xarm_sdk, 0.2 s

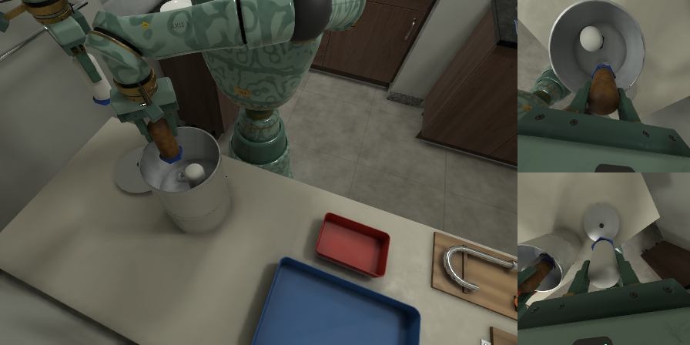R 445 -237 392, 0 -1 -100, -42 -91 1, 45. L 500 -31 327, 1 1 -100, 66 -75 0, 45. Base. Camera 767 314 773, -49 -20 -85, -38 92 0
right.set_servo_cartesian([445.3, -237.4, 391.9, 179.7, -0.1, -24.5])
right.set_gripper_position(347)
left.set_servo_cartesian([500.2, -30.9, 327.2, -179.9, -0.6, 41.4])
left.set_gripper_position(346)
base.move(0.0, 0.0, 0.0)

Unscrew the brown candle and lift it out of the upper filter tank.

right.set_servo_cartesian([445.2, -237.5, 392.3, 179.7, -0.1, -24.5])
right.set_gripper_position(270)
left.set_servo_cartesian([493.5, -11.5, 375.5, -180.5, -0.2, 42.9])
left.set_gripper_position(269)
base.move(-0.1, -0.1, 0.0)
